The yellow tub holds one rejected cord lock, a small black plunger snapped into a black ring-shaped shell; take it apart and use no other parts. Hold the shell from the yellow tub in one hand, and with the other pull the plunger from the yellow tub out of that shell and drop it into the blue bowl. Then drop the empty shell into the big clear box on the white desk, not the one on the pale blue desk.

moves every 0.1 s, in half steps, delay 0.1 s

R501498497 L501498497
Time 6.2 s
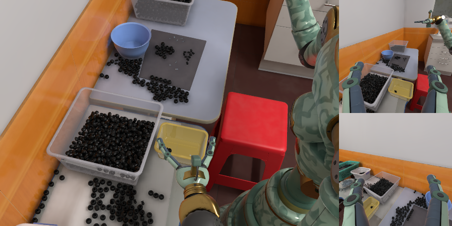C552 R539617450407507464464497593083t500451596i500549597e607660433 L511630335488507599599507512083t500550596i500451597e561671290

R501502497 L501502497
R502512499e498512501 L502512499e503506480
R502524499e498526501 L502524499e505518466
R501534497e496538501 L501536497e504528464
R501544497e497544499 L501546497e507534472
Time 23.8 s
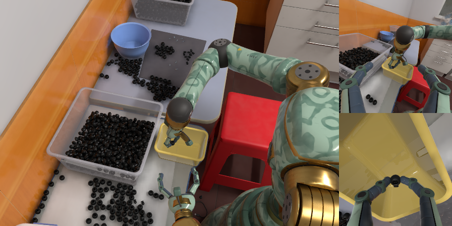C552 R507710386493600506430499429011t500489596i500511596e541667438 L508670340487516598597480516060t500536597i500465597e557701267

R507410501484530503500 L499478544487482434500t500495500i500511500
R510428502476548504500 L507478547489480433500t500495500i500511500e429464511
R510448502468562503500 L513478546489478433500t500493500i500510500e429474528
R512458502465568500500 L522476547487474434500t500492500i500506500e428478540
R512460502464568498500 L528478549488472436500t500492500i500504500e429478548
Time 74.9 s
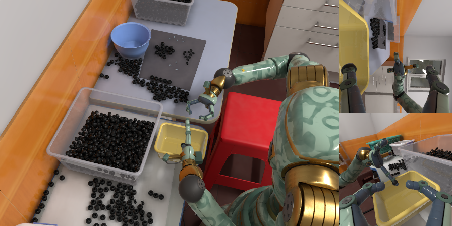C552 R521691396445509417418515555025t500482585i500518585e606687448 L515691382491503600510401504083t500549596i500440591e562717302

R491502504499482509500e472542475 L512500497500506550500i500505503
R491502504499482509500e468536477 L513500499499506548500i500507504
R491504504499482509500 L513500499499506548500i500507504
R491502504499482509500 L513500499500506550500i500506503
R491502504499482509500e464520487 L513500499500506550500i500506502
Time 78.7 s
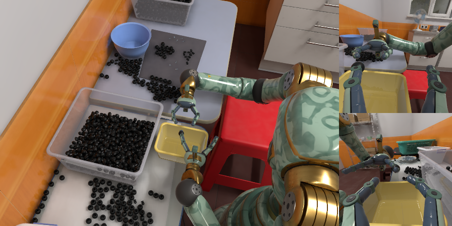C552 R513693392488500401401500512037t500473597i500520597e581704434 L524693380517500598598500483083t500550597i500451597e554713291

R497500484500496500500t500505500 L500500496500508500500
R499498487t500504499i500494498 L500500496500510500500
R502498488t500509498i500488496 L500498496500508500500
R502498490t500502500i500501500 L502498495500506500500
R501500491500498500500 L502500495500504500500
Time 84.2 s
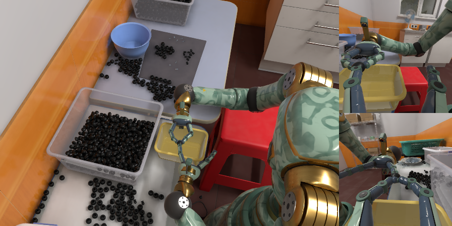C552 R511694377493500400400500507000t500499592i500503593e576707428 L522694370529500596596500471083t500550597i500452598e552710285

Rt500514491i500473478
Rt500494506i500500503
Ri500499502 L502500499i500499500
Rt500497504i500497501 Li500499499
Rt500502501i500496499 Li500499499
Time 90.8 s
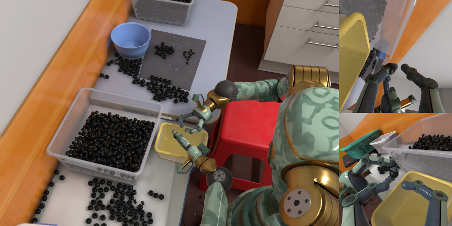C552 R512692384428526436444533576014t500487584i500512584e597703436 L508691379434500575481403483004t500513596i500498597e531698285

R501498497 L501498497i500501499
hold
hold
Li500499500
hold
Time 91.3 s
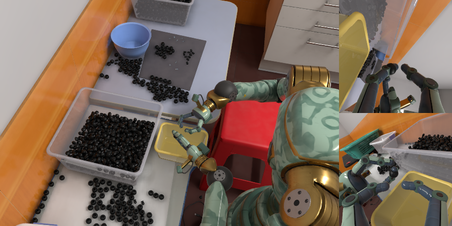C552 R512692384428526436444533576014t500487584i500512584e597703436 L508691379434499575481403483003t500513596i500499597e531698285

hold
hold
hold
hold
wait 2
Lt500495498i500508497
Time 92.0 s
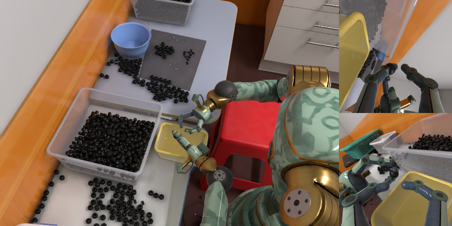C552 R512692384428526436444533576014t500487584i500512584e597703436 L508691379434499575481403483004t500513596i500498597e531698285

Lt500488494i500516490
Li500516490
Lt500495498i500508496
Lt500504502i500495503
Lt500514503i500480506
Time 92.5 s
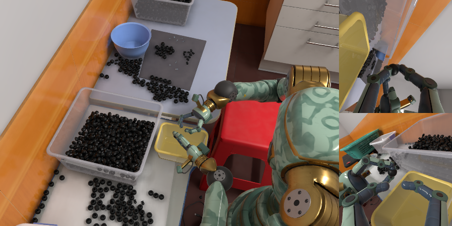C552 R512692384428526436444533576014t500487584i500512584e597703436 L508691379434499575481403483000t500509594i500503595e531698285

Lt500522503i500467505
Lt500504501i500494502
Lt500480493i500530484
Lt500472490i500541478
Lt500482492i500528483
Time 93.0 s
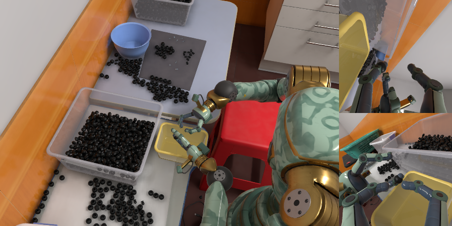C552 R512692384428526436444533576014t500487584i500512584e597703436 L508691379434499575481403483015t500517597i500491599e531698285

Lt500496498i500506497
Lt500505502i500492504
Lt500514503i500479507
Lt500522503i500466506
Lt500501500i500498500
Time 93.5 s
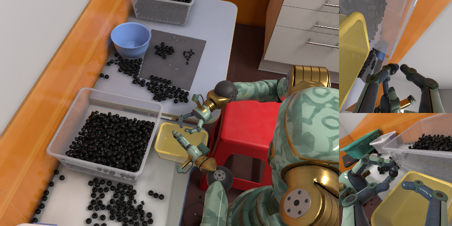C552 R512692384428526436444533576014t500487584i500512584e597703436 L508691379434499575481403483007t500514596i500497598e531698285

Lt500478491i500533480
Lt500473490i500540477
Lt500485494i500524486
Lt500488496i500513489
Lt500476487i500514483
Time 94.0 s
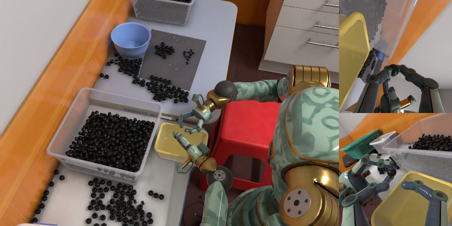C552 R512692384428526436444533576014t500487584i500512584e597703436 L508691379434499575481403483000t500509593i500504593e531698285

Lt500482493i500506492
Lt500492498i500497499
Lt500500501i500493502
Lt500502501
hold
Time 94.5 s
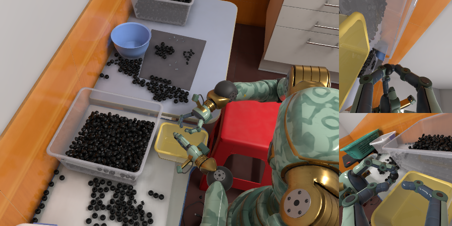C552 R512692384428526436444533576014t500487584i500512584e597703436 L508691379434499575481403483000t500503594i500495594e531698285

Lt500490493i500515491
Lt500478483i500529475
Lt500475476i500532464
Lt500483486i500523479
R503498503495498498500t500495500i500505500 L502498499500502500500t500488491i500520485
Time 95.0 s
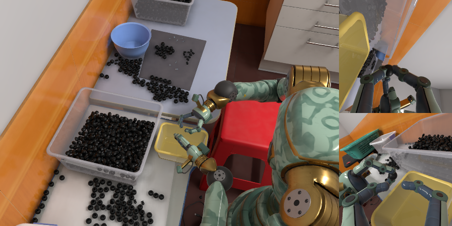C552 R512692384428526436444533576014t500487584i500512584e597703436 L508691379434499575481403483000t500499591i500498591e531698285

R506498508488496492500 L504496498500506500500t500510506i500498504
R507498512482494488500 L506494498499512503500t500537509i500468509
R507498512479492487500 L507492495500516504500t500548505i500453505
R507498512478492485500 L507492495500516504500t500538499i500450496
R506498513478494485500 L505492496500516504500t500520495i500463488
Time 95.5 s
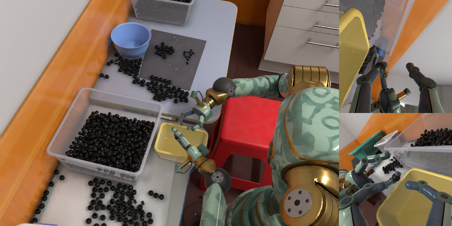C552 R513692386433524430444546569024t500482584i500517585e599700439 L509691379440499580481403484045t500530601i500474601e530696282

R507498512480492485500 L506492498500516504500i500477488
R507498510480492485500 L506494498500516504500t500502499
R507498510480492485500 L505494496500516504500i500496497
R507498510482492484500 L505492496501516506500i500502501
R506498508482490484500 L506492498501516506500i500506503
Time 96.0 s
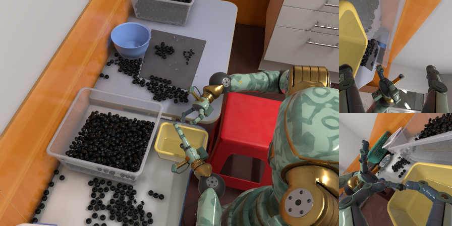C552 R515691389441519422448566555024t500482584i500517585e599698441 L510689379452497588483402488083t500550597i500436588e529692278

R505498507481490482500 L506492498500516504500i500508504
R505498507481492482500 L505492496500516504500i500508504
R507500506484492483500 L505492496500516504500i500507504
R506500504484490483500 L506494498500516504500i500507503
R504500505483490481500 L506494498501516506500i500506503
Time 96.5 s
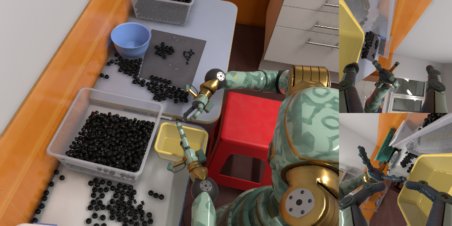C552 R516691392450514414456581539024t500482584i500517585e598698441 L511687378466495594486402490083t500549597i500446594e528688275

R505500502485490480500 L505492496502516506500i500505502
R504500500485490480500 L505492496502516504500
R504500500485490480500 L506492498500516504500i500502501
R504500500486490482500 L506492498501516506500
R504502498486488482500 L506492498502516506500
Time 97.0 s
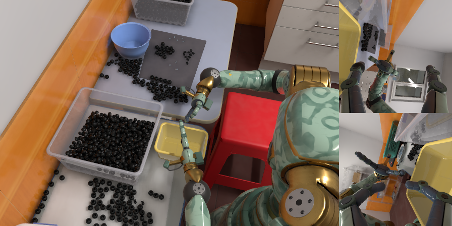C552 R517692392461509408469593522024t500482584i500517585e596698441 L512686378480494598489401491083t500549597i500452597e529687273

R505502496487488480500 L506494498502516504500
R505500496489488479500 L506494498500516504500i500499500
R503502497489488479500 L506492498501516506500
R502502495487488480500 L505492496502516506500i500499500
R503502492487488480500 L506492498502516506500i500499500
